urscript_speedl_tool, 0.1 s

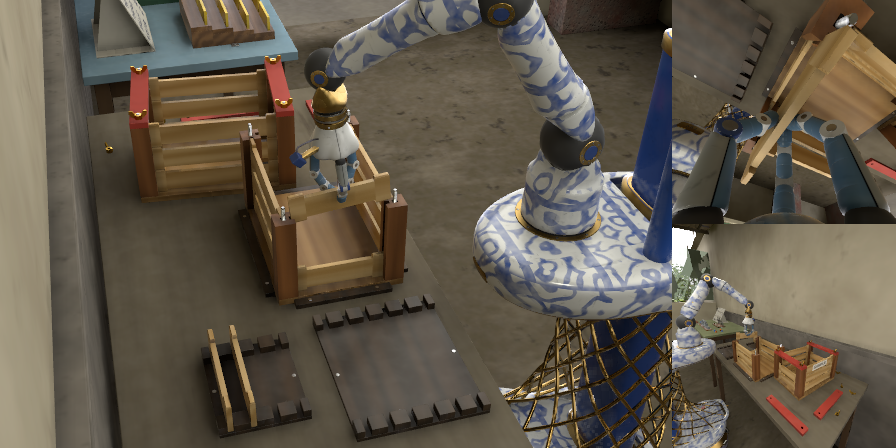R 6 937 1374, 9 100 -1, -27 3 96, 6, tips 0 -15 146, 7 5 144, -7 5 144. Base. Camera 1953, 0 59 80, 100 0 0

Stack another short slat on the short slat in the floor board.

speedl(in_tool([0.005, 0.010, 0.019, 0.00, 0.12, 0.01]), a=5)
rq_move(255)
set_thumb([0.000, 0.000, 0.000])
set_index([0.000, 0.000, 0.000])
set_middle([0.000, 0.000, 0.000])
set_base([0.000, 0.000, 0.00])
